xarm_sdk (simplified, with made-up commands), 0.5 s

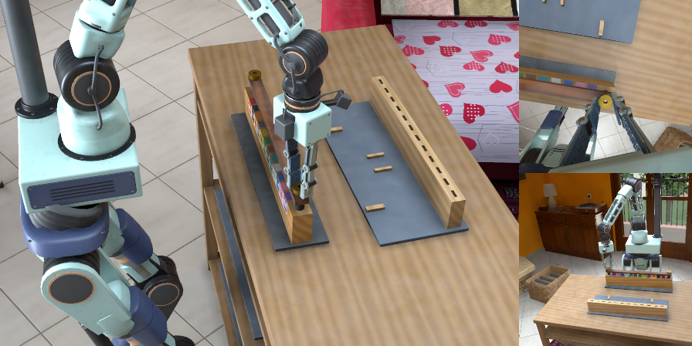R 393 -172 149, 0 0 -100, 41 -91 0, 27. Base. Camera 57 -1341 1169, 17 76 -63, 97 -23 -1
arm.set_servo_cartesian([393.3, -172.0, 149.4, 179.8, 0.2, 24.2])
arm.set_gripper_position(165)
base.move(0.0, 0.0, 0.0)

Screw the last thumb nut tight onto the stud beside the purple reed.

arm.set_servo_cartesian([392.4, -171.7, 148.3, 179.3, 0.0, -36.1])
arm.set_gripper_position(0)
base.move(-0.1, 0.0, 0.0)
